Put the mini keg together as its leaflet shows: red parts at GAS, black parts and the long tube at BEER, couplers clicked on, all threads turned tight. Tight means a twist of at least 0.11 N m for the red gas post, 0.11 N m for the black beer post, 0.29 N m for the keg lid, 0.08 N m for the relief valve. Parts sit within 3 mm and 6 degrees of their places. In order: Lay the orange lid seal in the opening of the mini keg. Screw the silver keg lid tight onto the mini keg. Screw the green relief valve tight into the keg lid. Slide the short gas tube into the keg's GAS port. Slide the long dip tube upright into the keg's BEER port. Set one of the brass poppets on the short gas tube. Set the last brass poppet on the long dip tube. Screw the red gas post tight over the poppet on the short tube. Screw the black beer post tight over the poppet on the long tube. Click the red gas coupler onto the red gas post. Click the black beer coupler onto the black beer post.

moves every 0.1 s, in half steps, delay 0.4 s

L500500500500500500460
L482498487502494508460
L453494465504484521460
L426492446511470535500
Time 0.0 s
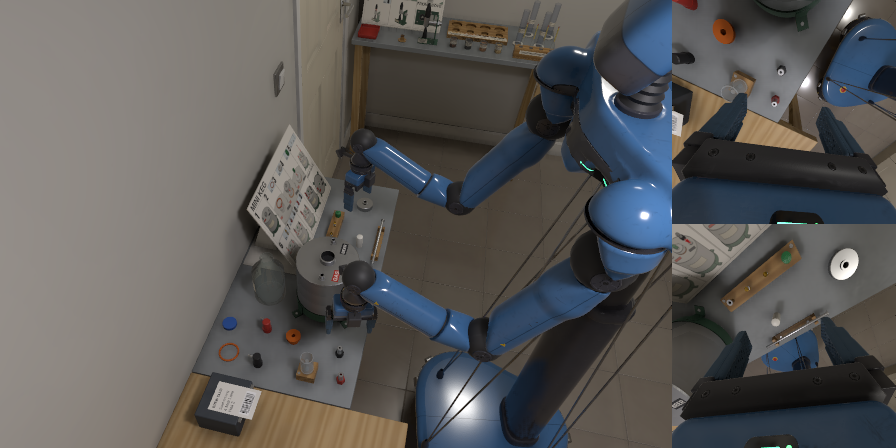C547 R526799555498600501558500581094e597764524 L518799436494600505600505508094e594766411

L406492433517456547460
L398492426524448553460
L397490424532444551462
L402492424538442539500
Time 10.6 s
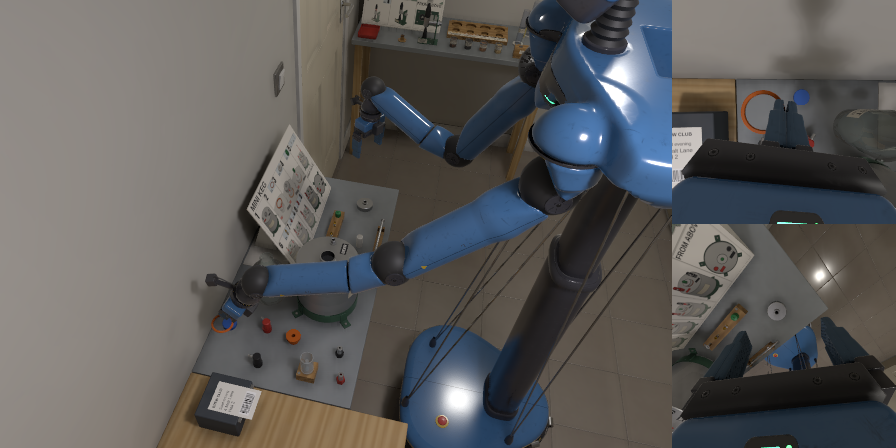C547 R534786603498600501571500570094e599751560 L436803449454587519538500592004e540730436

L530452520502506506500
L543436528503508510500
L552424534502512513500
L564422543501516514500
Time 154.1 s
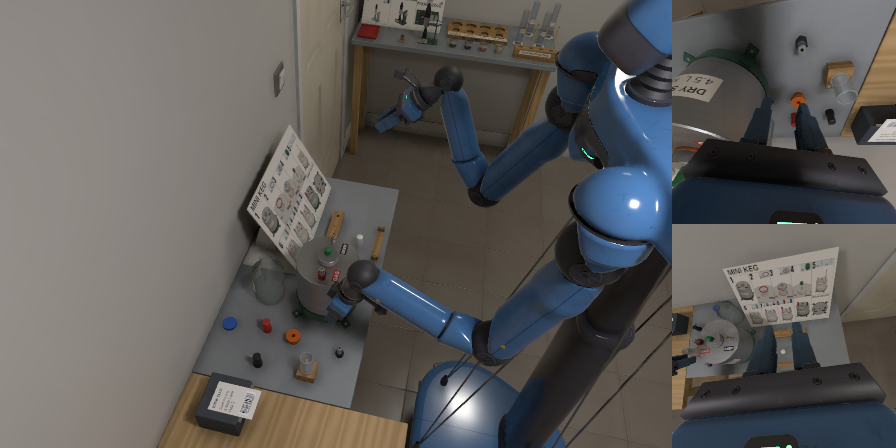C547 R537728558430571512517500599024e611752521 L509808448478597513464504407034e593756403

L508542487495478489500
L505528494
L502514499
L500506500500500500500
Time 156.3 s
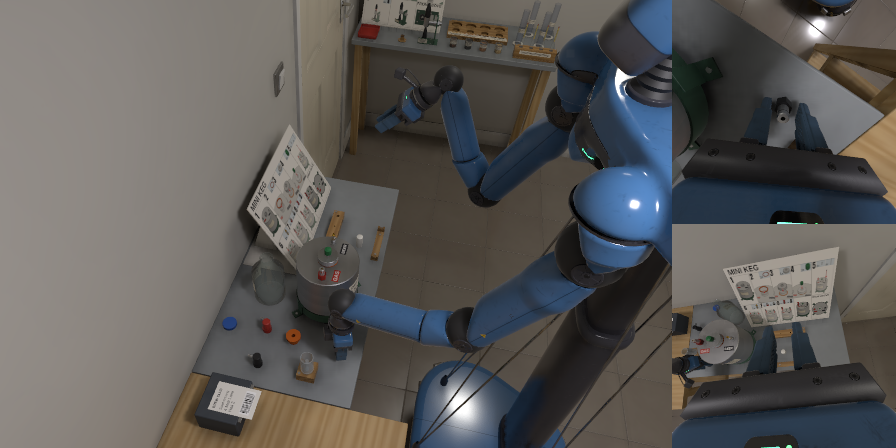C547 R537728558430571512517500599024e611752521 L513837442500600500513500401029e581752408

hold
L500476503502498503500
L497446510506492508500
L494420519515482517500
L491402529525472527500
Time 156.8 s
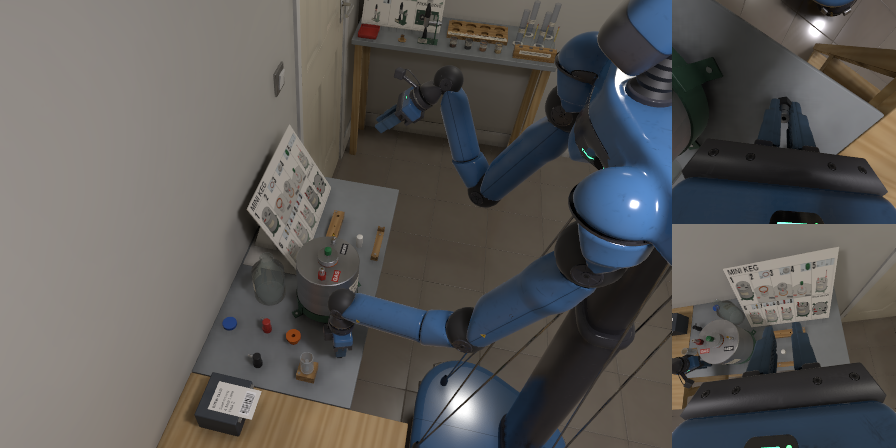C547 R537728558430571512517500599024e611752521 L513837442500600500513500401014e581752408

L490388534534462532500
L489382535542456534500
L487380537547452530500
L487380539548450522500
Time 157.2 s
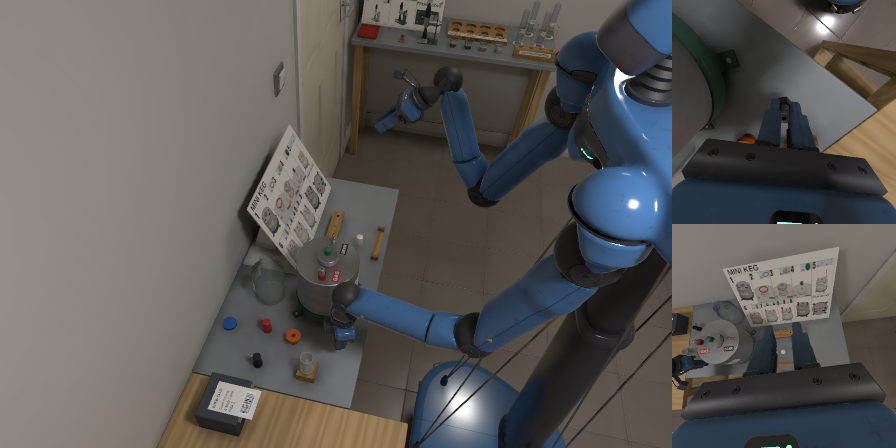C547 R537728558430571512517500599024e611752521 L512823445489599508522510403014e591756404

L488382544544450510500
L491386549539452499500
L493396558530452483500
L495412571520452470500
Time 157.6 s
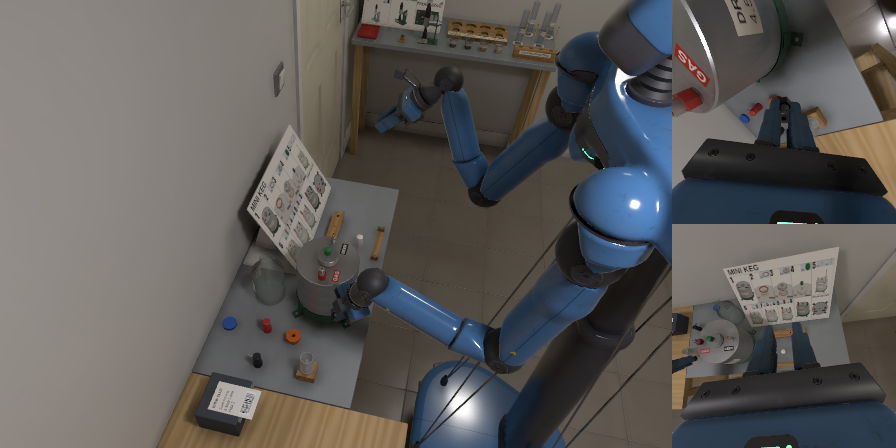C547 R538728558430571512517500599024e612752521 L510797453460587529546546424014e603758398

L495444588508450460500
L496474602498450450500
L497494601489456451500
L501506596484460455500
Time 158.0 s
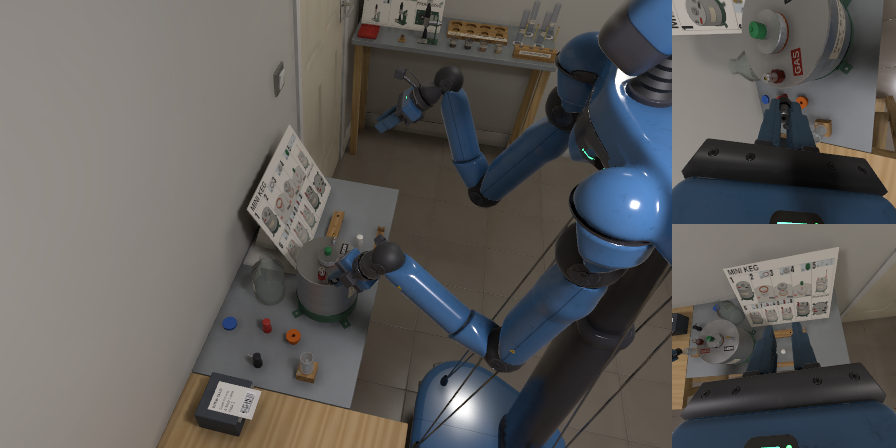C547 R538728558430571512517500599024e611752521 L508773464453581534572558461014e594756406

L502516583484466462500
L502520570485472469500
L502522560488478477500
L501522552490484483500
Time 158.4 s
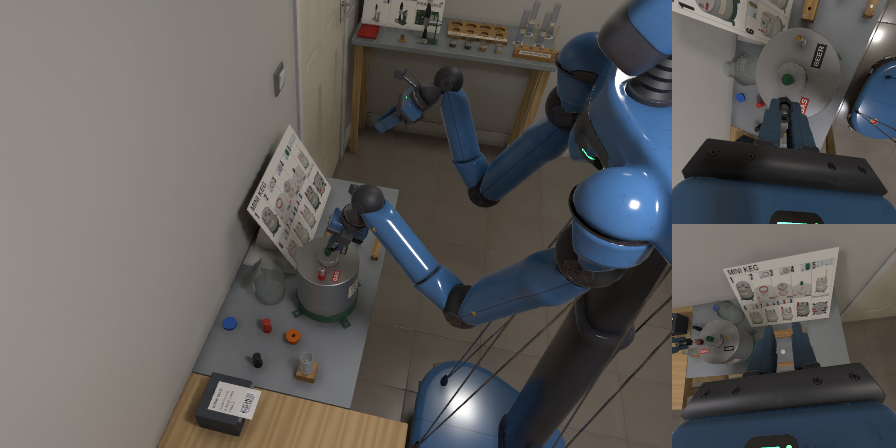C547 R537728558430571512517500599024e611752521 L507768486476595517596526490014e574742429

L500522537493490488500
L499518518
L499514506500498500500
hold
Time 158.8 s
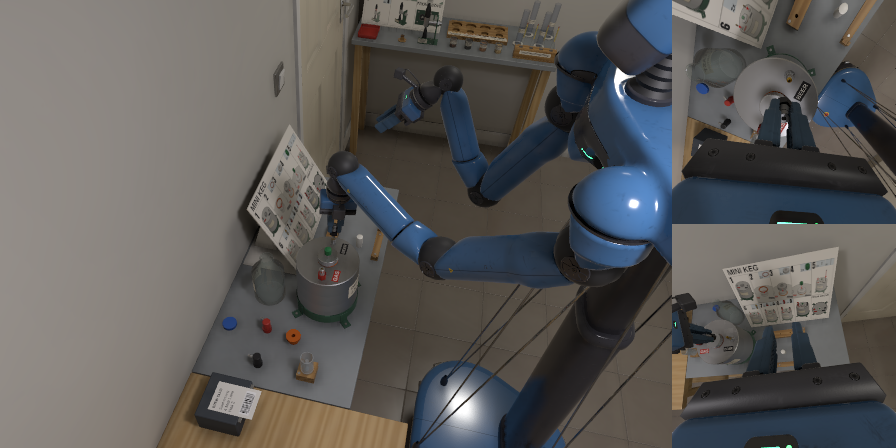C547 R537728558430571512517500599024e612752521 L507773502496600502600504509014e564724445

hold
hold
hold
L500510500
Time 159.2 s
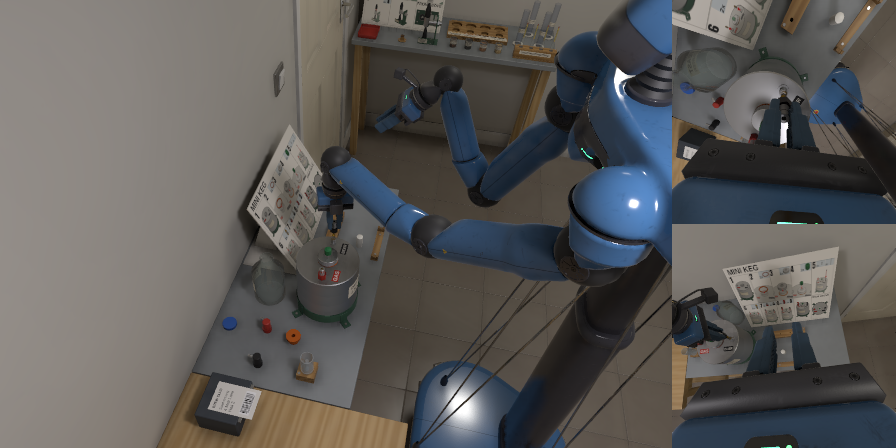C547 R537728558430571512517500599024e612752521 L507777506500600499599500513014e562720448

L500518500
L500520500
L500520500
L502520499
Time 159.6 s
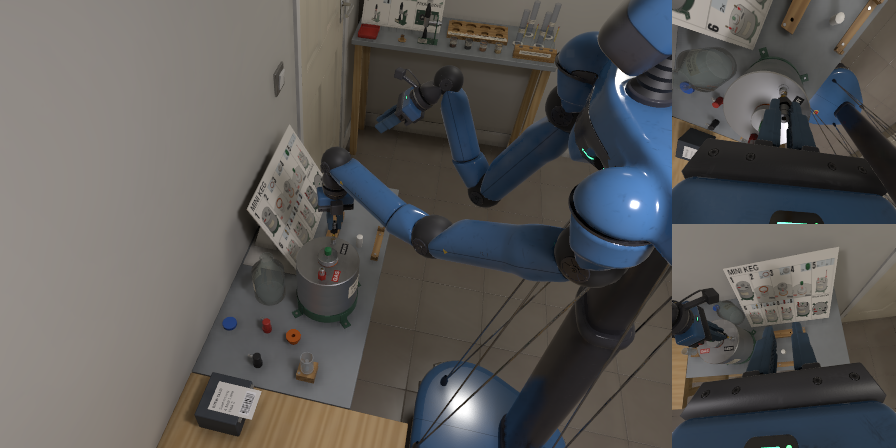C547 R537728558430571512517500599024e611752521 L507777506500600500599500513014e562720447

L502518499
L500512500
hold
hold
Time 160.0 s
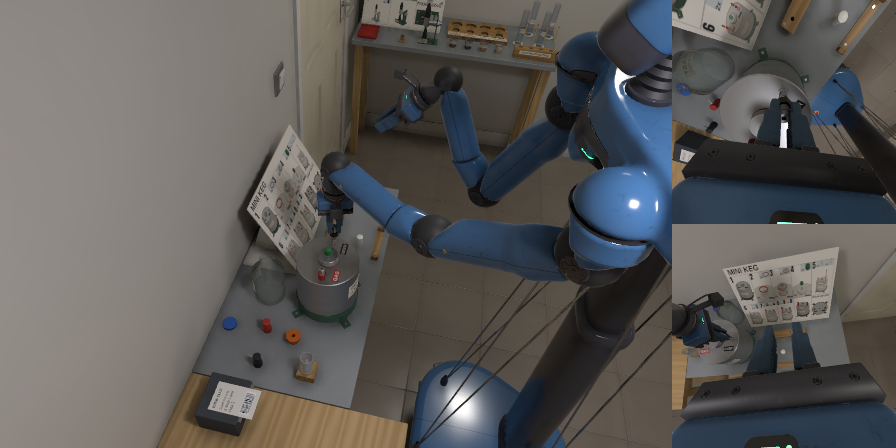C547 R537728558430571512517500599024e611752521 L507782506500600499599500513014e562720447

hold
L502500499
L500504500
L500508500
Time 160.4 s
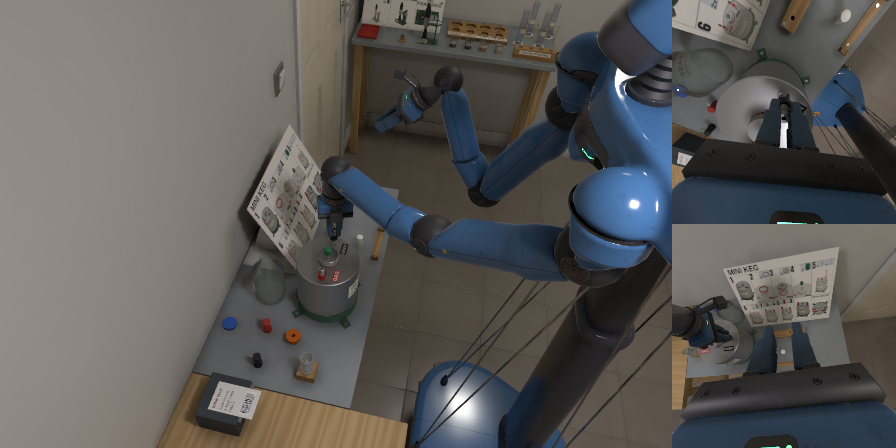C547 R537728558430571512517500599024e611752521 L507784506500600500599500513014e562720448

L500508500
L500508500
L500508500
L502510499
L502508499
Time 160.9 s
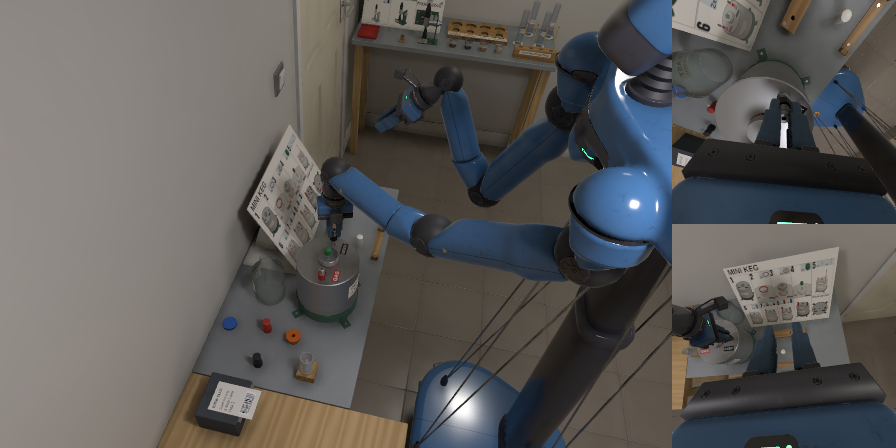C547 R537728558430571512517500599024e611752521 L507785506500600500599500513014e562720448

L502506499
hold
hold
hold
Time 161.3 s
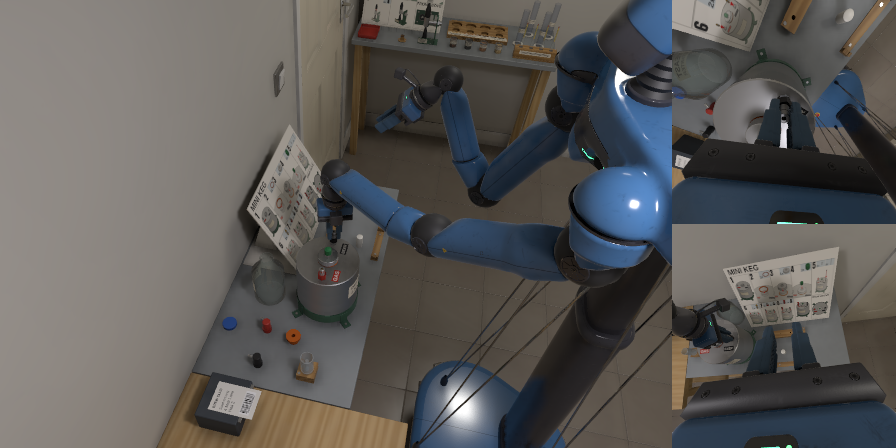C547 R537728558430571512517500599024e611752521 L507787506499600500599501513014e562720448

L503504500500544500500
L503504500500586500500
L503504500500600500500
L503504500500602500500
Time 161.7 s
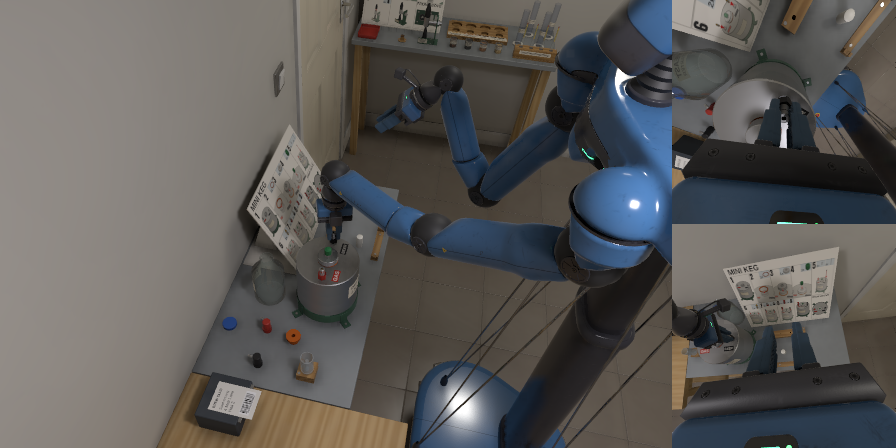C547 R537728558430571512517500599024e612752521 L507787506500600500599501513014e562720448

L502504499500602500500
L502502499500602500500
L502502499500600500500
L501502502499600498500
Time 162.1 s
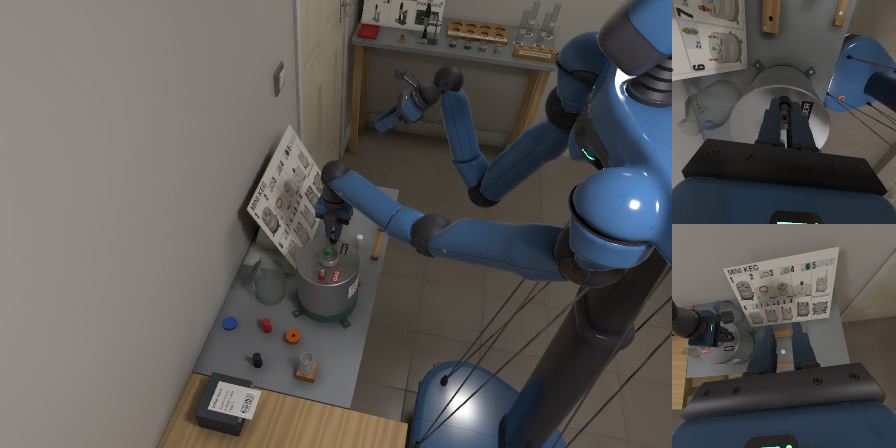C547 R537728558430571512517500599024e612752521 L507787506499600500588501453014e562720448

L501502502499602498500
L501502502500602500500
L501502502500602500500
L501502502500602500500
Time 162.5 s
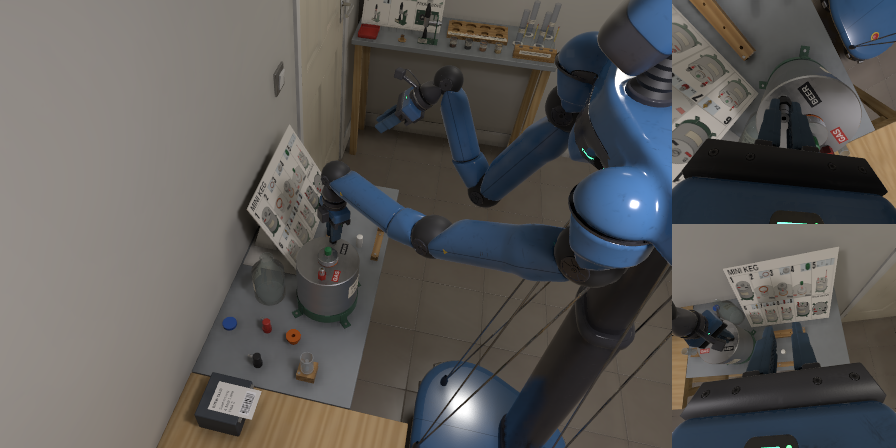C547 R537728558430571512517500599024e611752521 L507787506499600500530500405014e562720448

L501502502500602500500
L501502502500600500500
L501502502500600500500
L501502502500602500500
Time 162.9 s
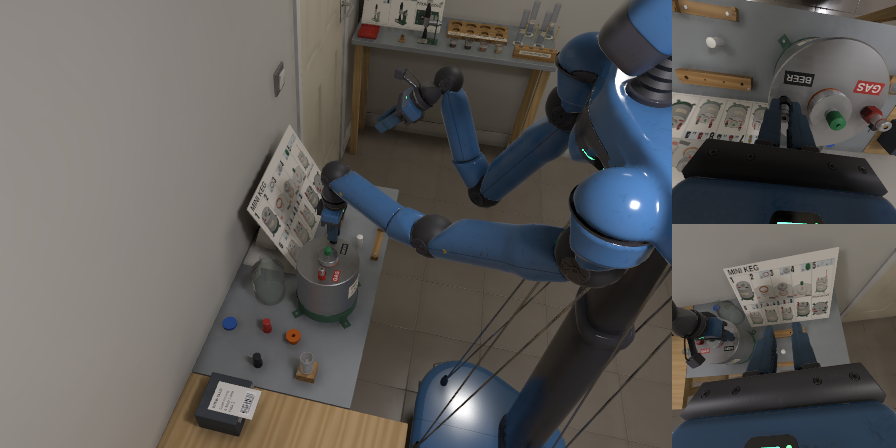C547 R537728558430571512517500599024e611752521 L507787505500600500454500411014e562720447

L501502502499602498500
L504502502499600498500
L504502502500600500500
L504502502500602500500
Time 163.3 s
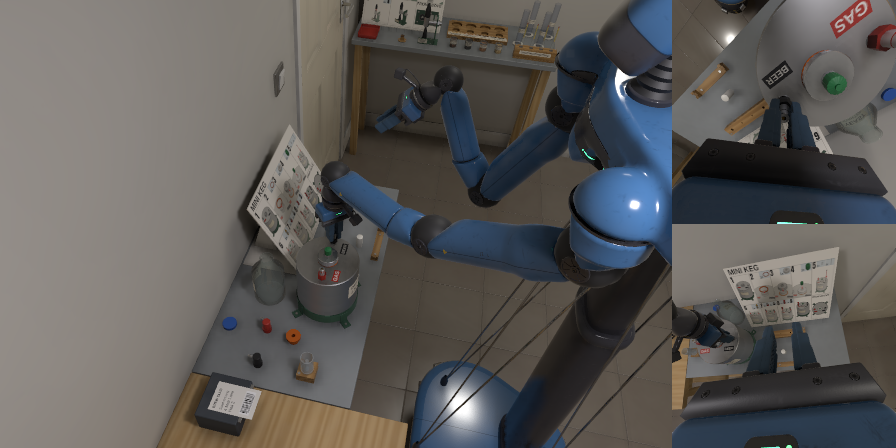C547 R537728558430571512517500599024e611752521 L507787505500600500405500468014e562720447

L504502502500602500500
L504502502500600500500
L504502502499600498500
L506502501499602498500
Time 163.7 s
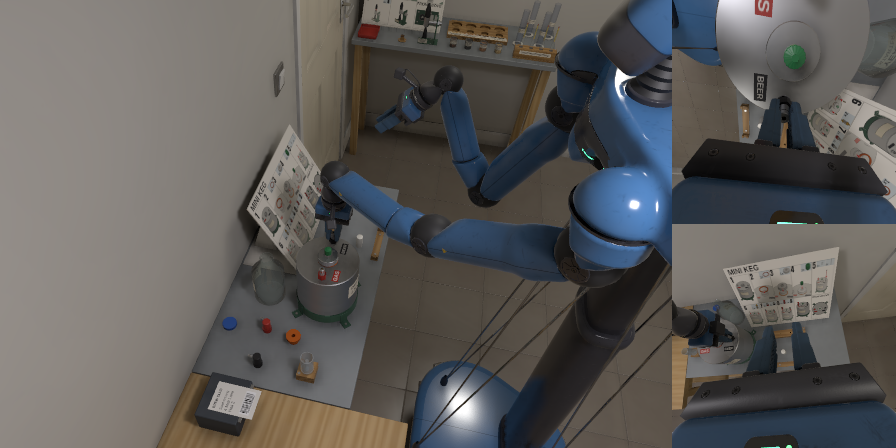C547 R537728558430571512517500599024e611752521 L507788505500600500410500544014e562720448

L506500501500602500500
L504500499500600500500
L504500499499600498500
L504500499499594498500
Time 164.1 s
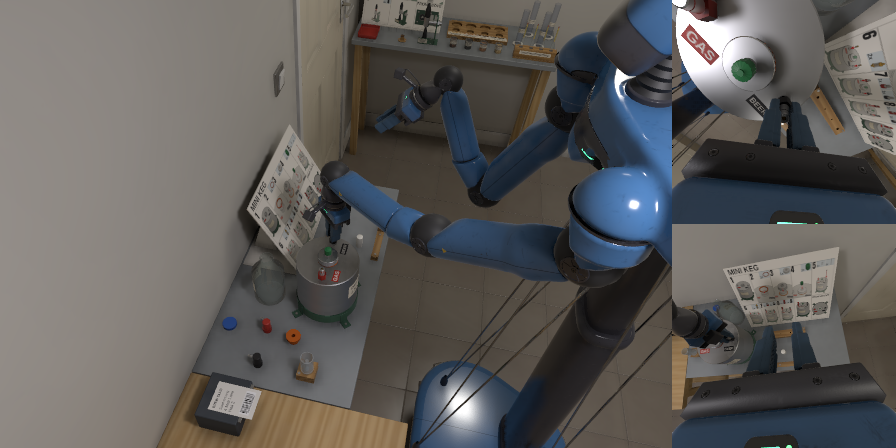C547 R537728558430571512517500599024e611752521 L507788505500600500467500594014e561720448

L504500499500558500500
L504500499500520500500
hold
hold
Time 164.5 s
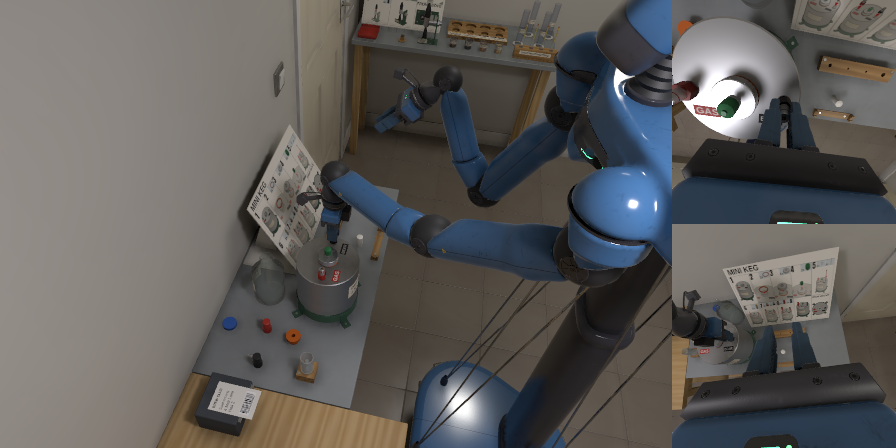C547 R537728558430571512517500599024e611752521 L507788506500600500542500591014e562720448

L504500499499500498518
hold
hold
hold
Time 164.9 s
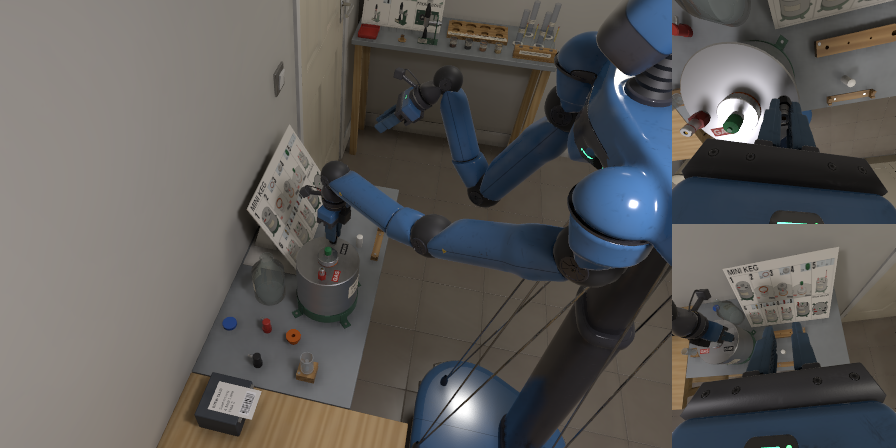C547 R537728558430571512517500599024e611752521 L507788506499600500557500582014e562720447

hold
hold
L500500500500476500500
L500502500500436500500
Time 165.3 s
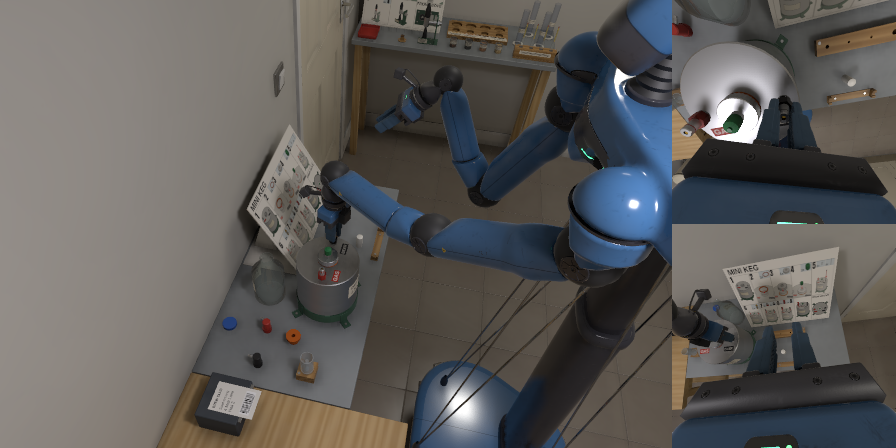C547 R537728558430571512517500599024e612752521 L507788506500600499557500582030e562720448

L500502500500408500500
L500500500501400502500
L500500500501400502500
L502502499500400500500
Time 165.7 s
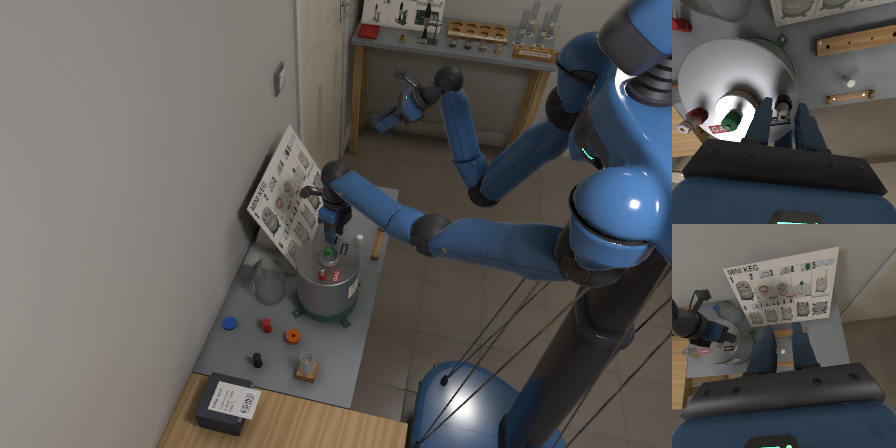C547 R537728558430571512517500599024e612752521 L508788506500600499544500590032e562719448

L502504499499398498500
L500502500500398500500
L500502500500400500500
L502502499500400500500
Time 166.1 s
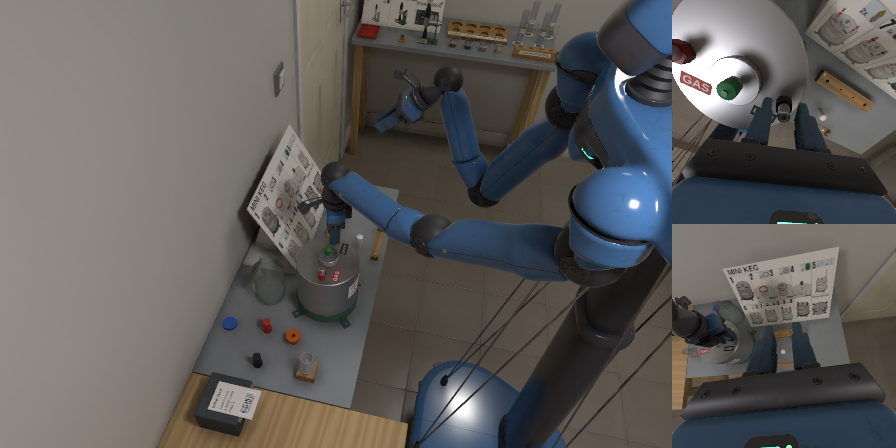C547 R537728558430571512517500599024e611752521 L507788506500600500470500595032e562720448

L500500500500400500500
L502502499500400500500
L500502500500400500500
L500502500500400500500
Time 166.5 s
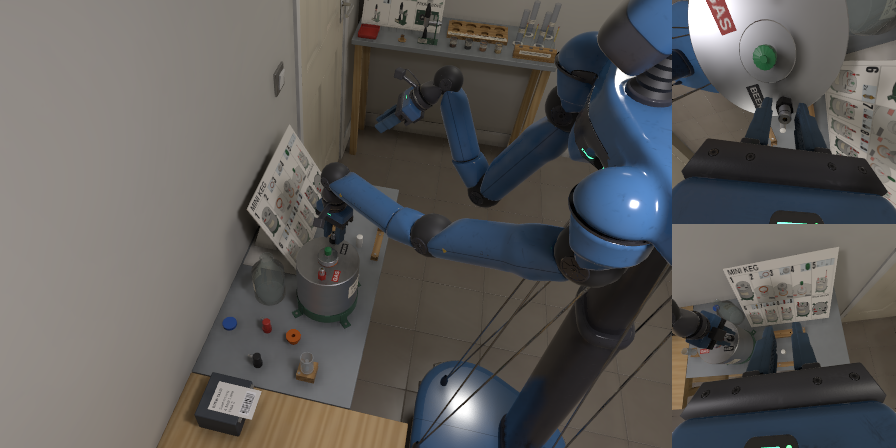C547 R537728558430571512517500599024e611752521 L507789506500600500411500546032e562720448

L500502500500398500500
L502502499500398500500
L500502500500400500500
L500502500500400500500
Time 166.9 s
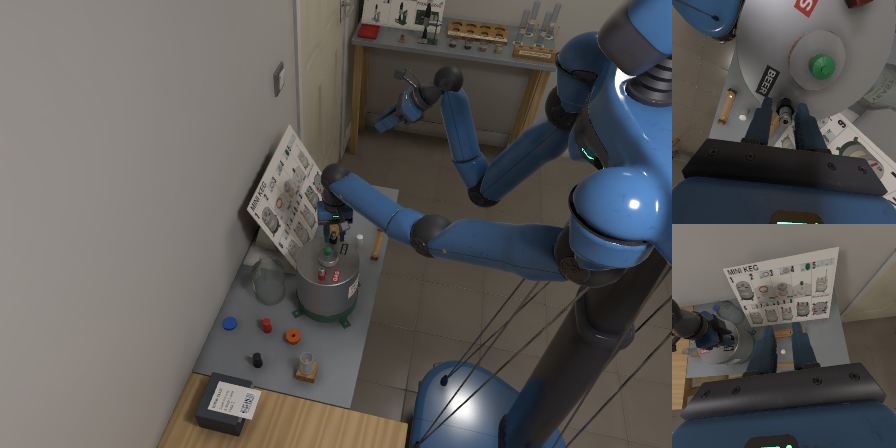C547 R537728558430571512517500599024e611752521 L507790506500600500404500471032e562720448

L500502500500400500500
L500502500500400500500
L500500500500398500500
L500500500500398500500
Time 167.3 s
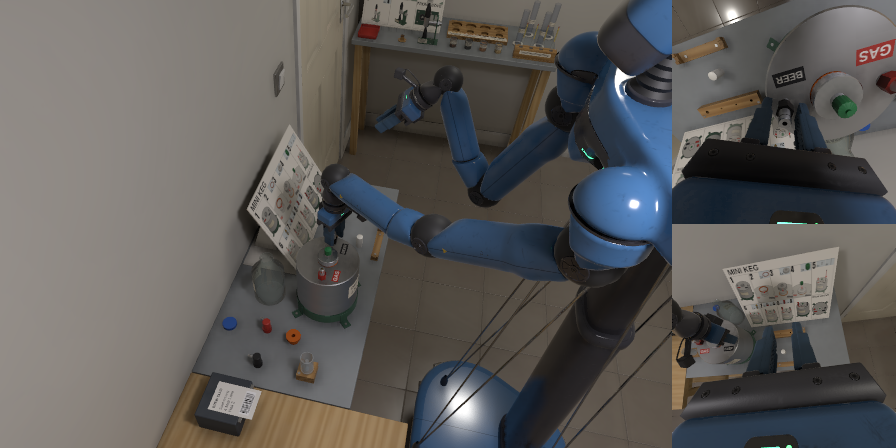C547 R537728558430571512517500599024e611752521 L507790506500600500453500412032e561720448

L502502499500400500500
L502502499500400500500
L500502500500400500500
L500502500501400502500
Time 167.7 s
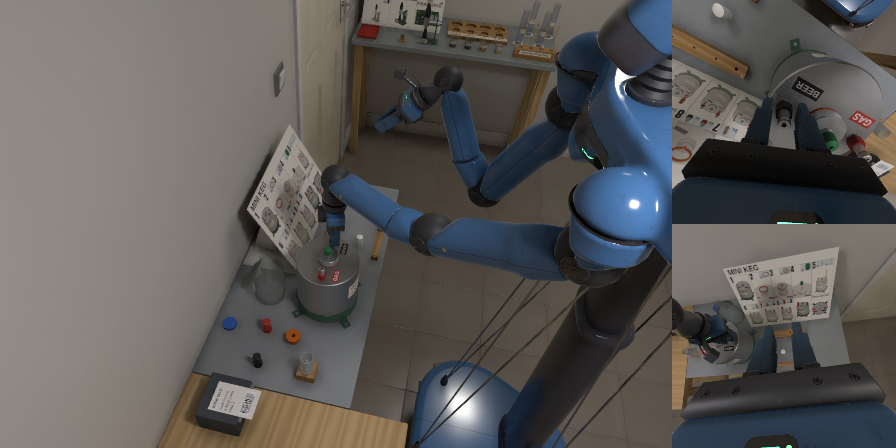C547 R537728558430571512517500599024e611752521 L507791506500600500529500404032e561719448

L499502498501422502500
L502500499500464500500
L500498500500492500500
hold
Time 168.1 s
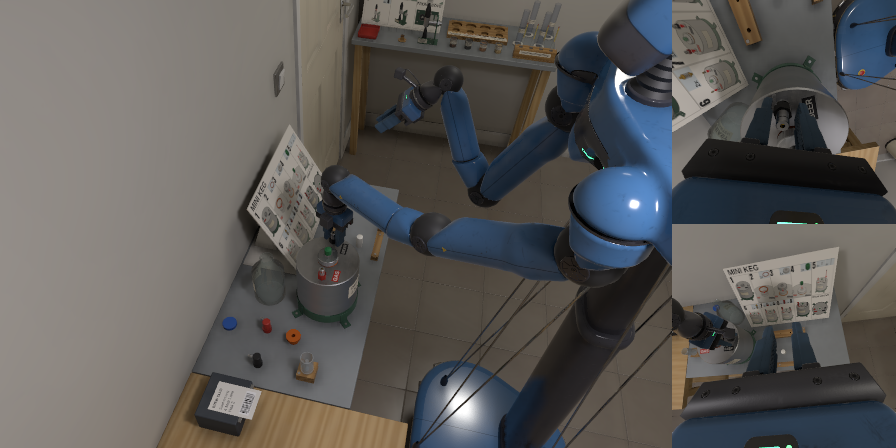C547 R537728558430571512517500599024e611752521 L507791506500600500588500452032e561719448

hold
L500500500500500500479
hold
hold
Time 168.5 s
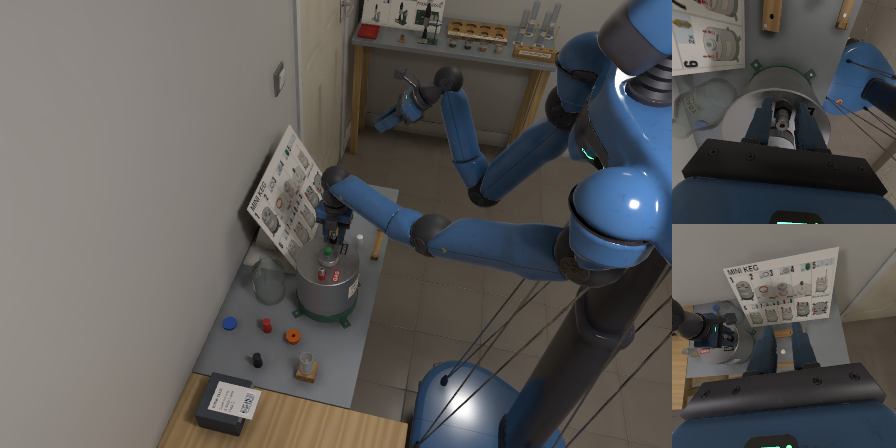C547 R537728558430571512517500599024e611752521 L507791506500600500597500476032e562720448

hold
hold
hold
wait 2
L503500498500524500500
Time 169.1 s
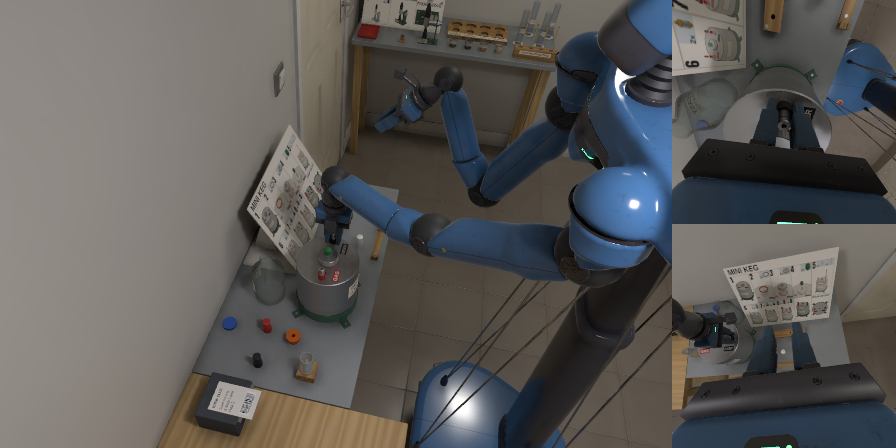C547 R537728558430571512517500599024e611752521 L507791506499600500597501476020e561719448

L503500498499566498500
L503500500499592498500
L503500500500600500500
L502500499500602500500
L502500499500602500500
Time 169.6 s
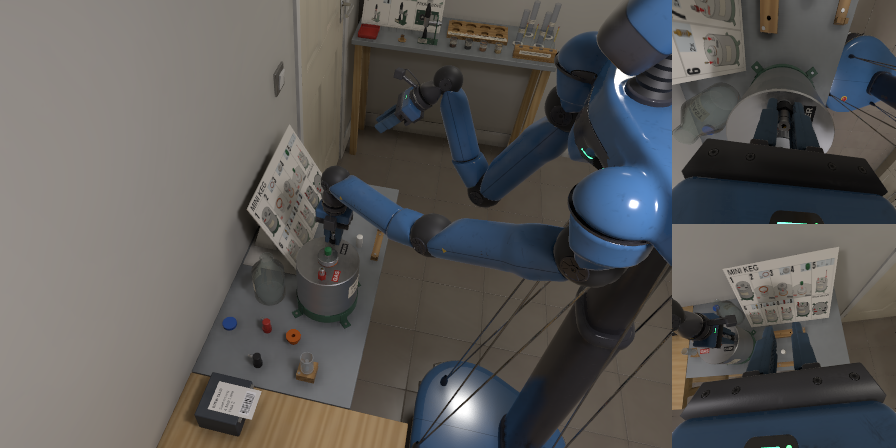C547 R537728558430571512517500599024e611752521 L507791506500600500589500454020e561719448

L503500500500600500500
L503500500500600500500
L503500500500602500500
L503500500500600500500
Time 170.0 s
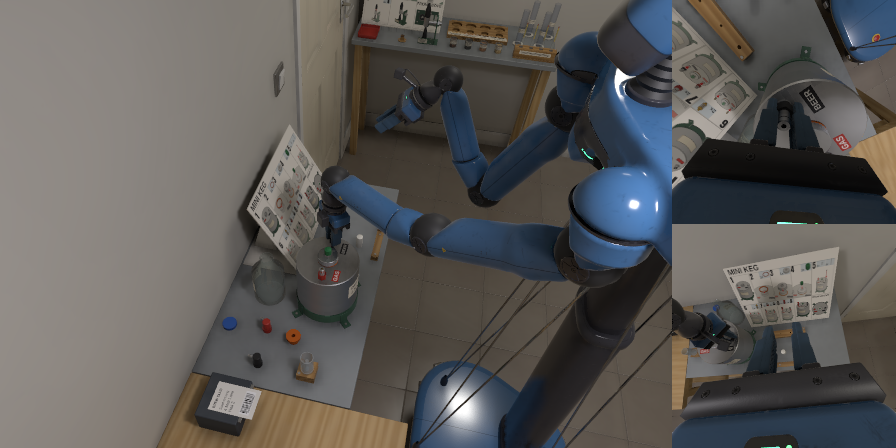C547 R537728558430571512517500599024e611752521 L507792506500600501531501405020e561720448

L503500500500600500500
L503500500500602500500
L503500500500602500500
L503500500500600500500
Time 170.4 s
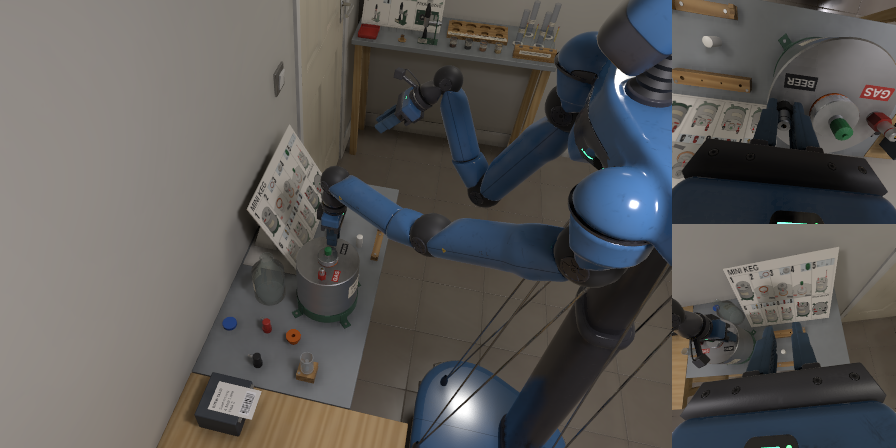C547 R537728558430571512517500599024e611752521 L507792506500600501456500410020e561719448

L503500500500600500500
L503500500500602500500
L503500500500602500500
L503500500500600500500
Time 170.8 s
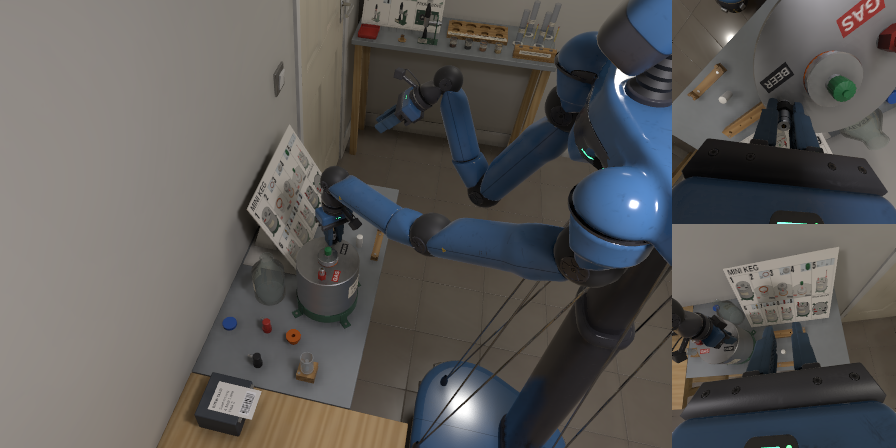C547 R537728558430571512517500599024e611752521 L507792505500600500405500467020e561719448

L503500500500600500500
L503500500500602500500
L503500500500602500500
L503500500500600500500
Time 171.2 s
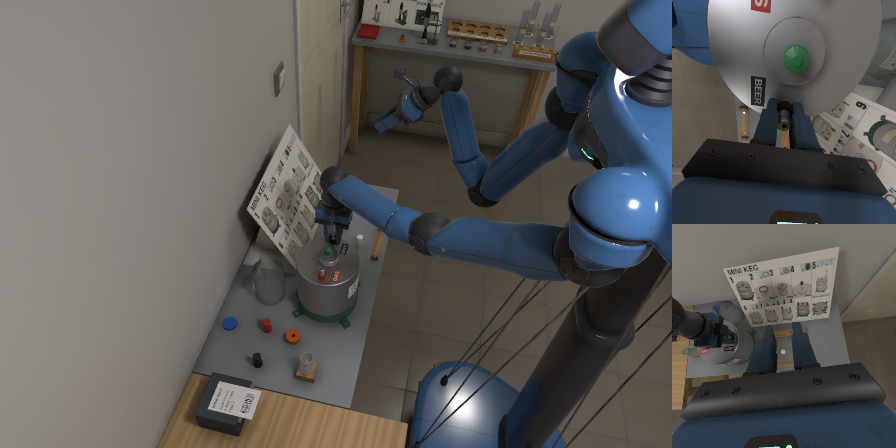C547 R537728558430571512517500599024e611752521 L507792505500600500410500543020e561719448

L503500500500600500500
L504500499500602500500
L504500499500602500500
L504500499500600500500
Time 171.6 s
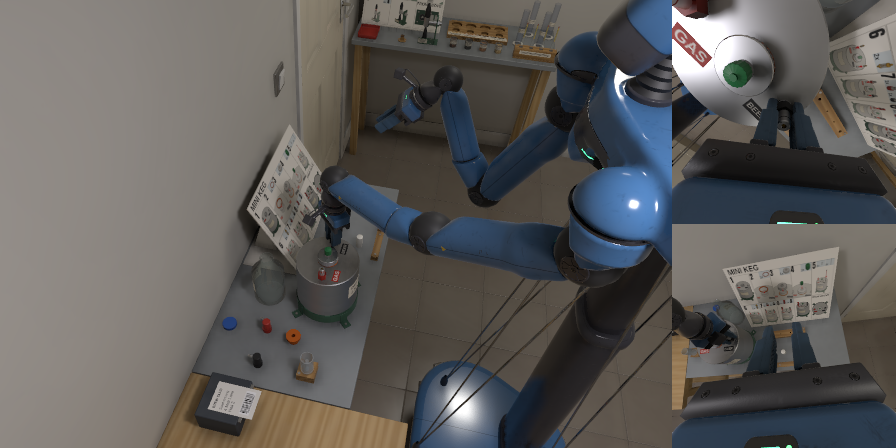C547 R537728558430571512517500599024e611752521 L507792506500600500467500594020e561719448

L503500500500578500500
L503500500500536500500
L503500500500508500500
hold
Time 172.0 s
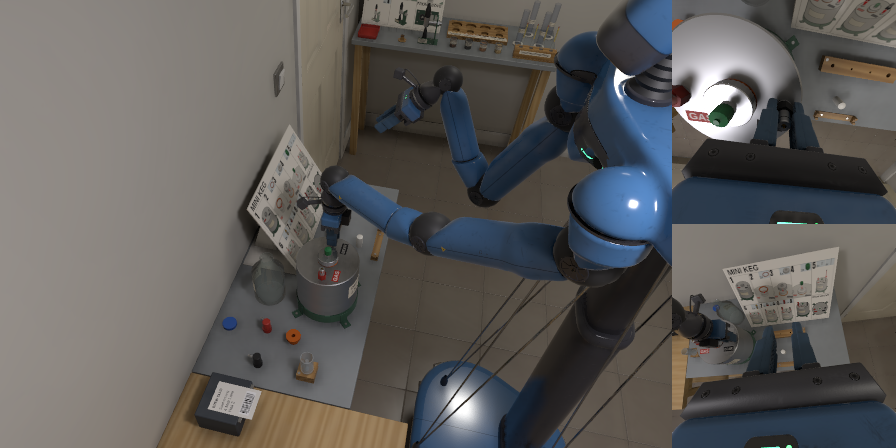C547 R537728558430571512517500599024e611752521 L507792506500600500543500590020e561719448

hold
L504500499500500500512
hold
hold
L500498500500498500500
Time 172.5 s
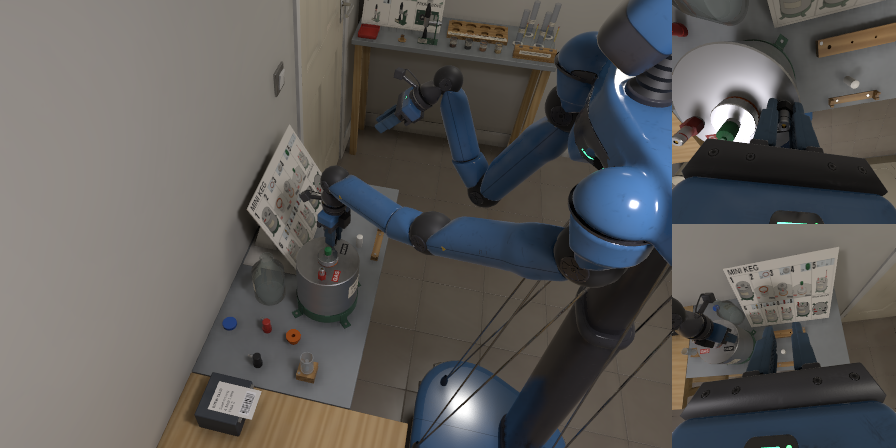C547 R537728558430571512517500599024e611752521 L507792506500600500557500582020e561719448

L499498498500474500500
L499498498500432500500
L500500500500406500500
L498498501500398500500
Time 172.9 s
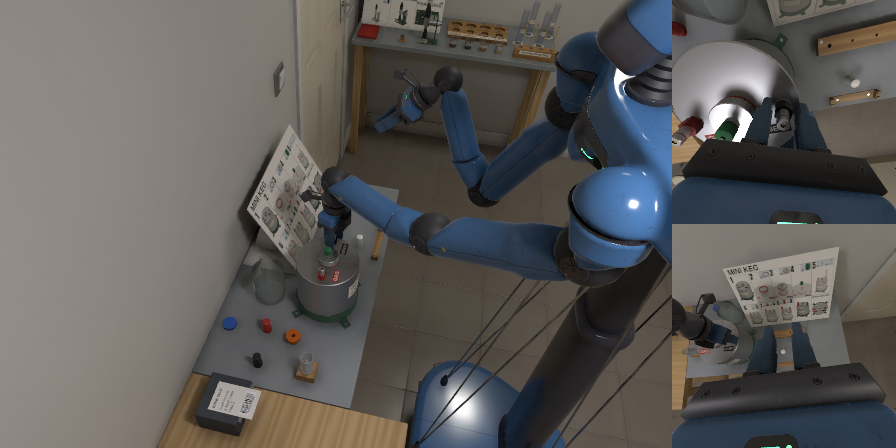C547 R537728558430571512517500599024e612752521 L508792506500600500557500582032e561719448

L500498500500396500500
L502500499500394500500
L502500499500396500500
L500498500500396500500
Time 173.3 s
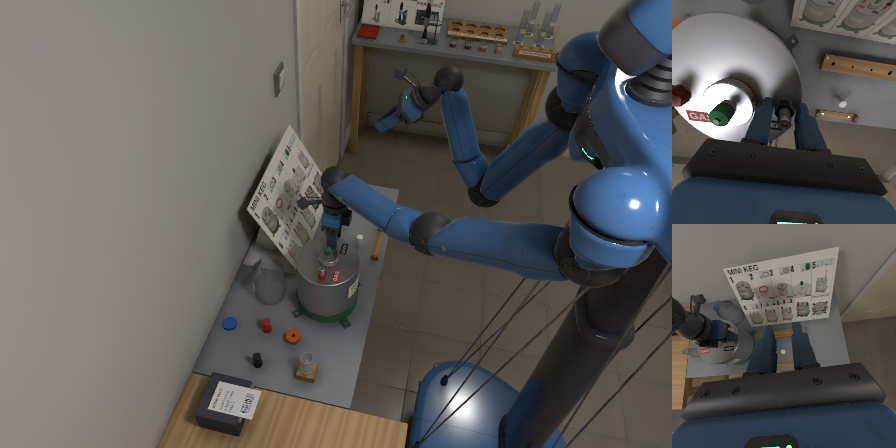C547 R537728558430571512517500599024e611752521 L507792505500600500507500600032e561719448

L500498500500396500500
L500500500500396500500
L500500500500396500500
L500500500500396500500
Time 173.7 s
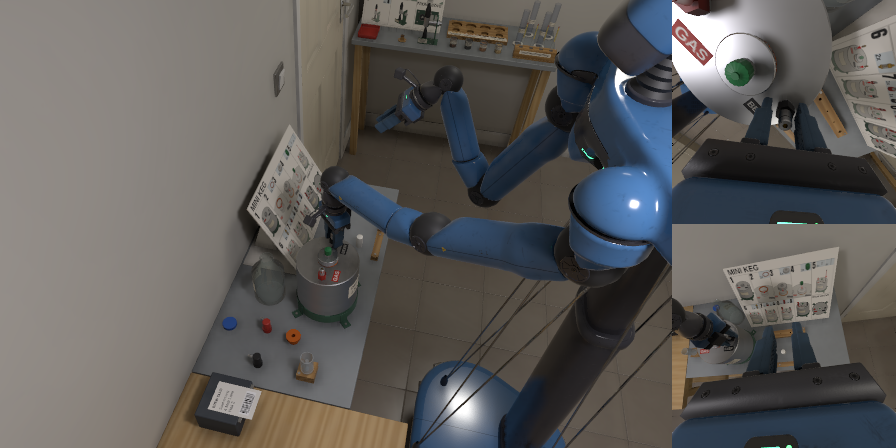C547 R537728558430571512517500599024e611752521 L507792505500600500432500574032e561719448

L502500499500396500500
L502500499500396500500
L500498500500396500500
L500498500499396498500
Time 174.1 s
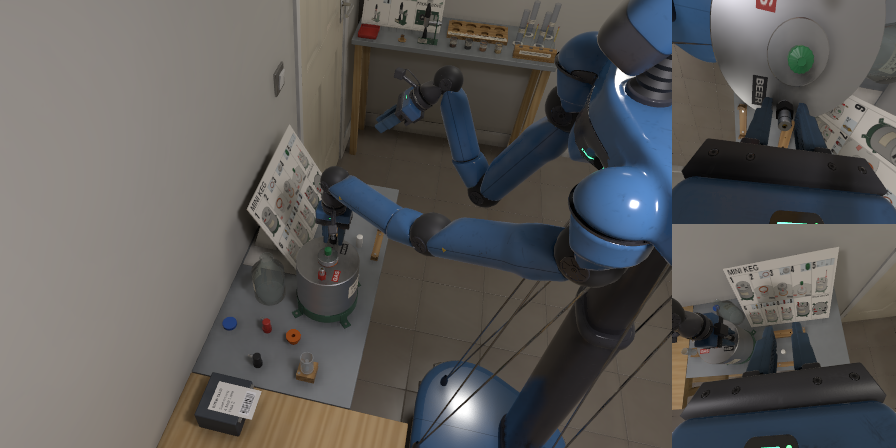C547 R537728558430571512517500599024e611752521 L507792506500600500400500502032e561719448

L500500500499396498500
L500500500500396500500
L500500500501396502500
L502500499500396500500
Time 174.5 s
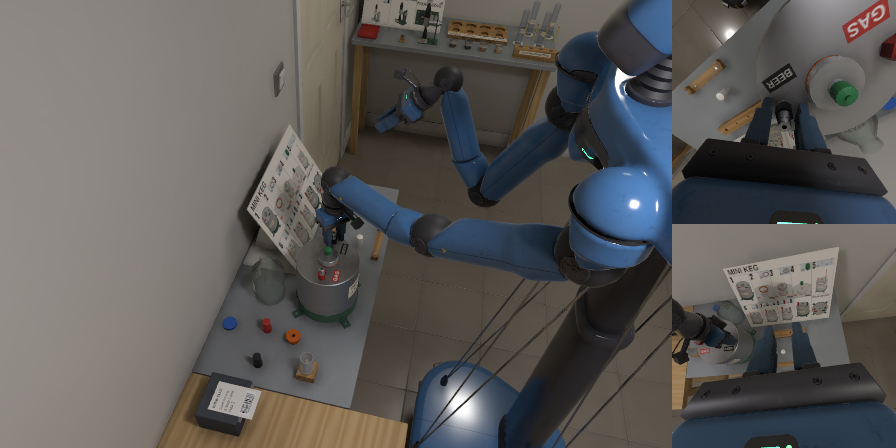C547 R537728558430571512517500599024e611752521 L507792505500600500429500429032e561719448

L502498499500398500500
L500498500500398500500
L500500500500396500500
L500498500500396500500
